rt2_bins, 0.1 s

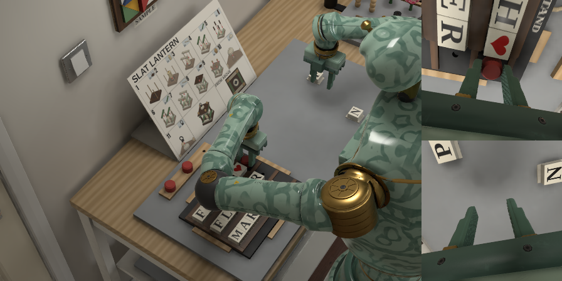R 403 -303 114, 1 -1 -100, -100 -1 -1, 44. L 457 28 55, 0 0 -100, 100 0 0, 30. Base. Camera -166 949 1457, 41 -50 -76, -81 -58 -5

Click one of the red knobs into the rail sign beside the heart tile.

0 128 128 128 128 128 128 153 128 128 130 128 128 128 254 128 128 128
